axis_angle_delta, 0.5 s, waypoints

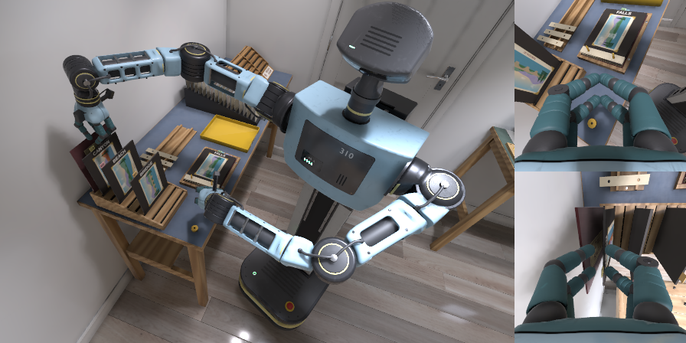R 454 -623 1083, 7 -16 -99, -39 91 -17, 13, tips 19 -15 131, 19 14 131, -19 14 131, -19 -15 131. L 293 -294 939, -36 -66 -66, -75 63 -23, 0, tips 19 5 130, 19 -8 130, -19 -6 130, -19 7 131. Base. Camera 638 140 1667, -56 -39 -73, -66 74 11

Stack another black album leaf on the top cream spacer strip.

right position: -0.2 0.3 -2.0; rotation: -0.93 -0.37 -0.01 11.1; gripper: 0.9; thumb: 0.0 0.2 0.0; index: 0.0 -0.2 0.1; middle: 0.0 -0.1 0.0; ring: 0.0 0.2 0.1
left position: 0.0 0.0 0.1; gripper: 0.1; thumb: 0.0 -0.2 -0.1; index: 0.0 0.4 -0.1; middle: 0.0 0.4 -0.2; ring: 0.0 -0.4 -0.2
base: 0.0 0.0 0.0
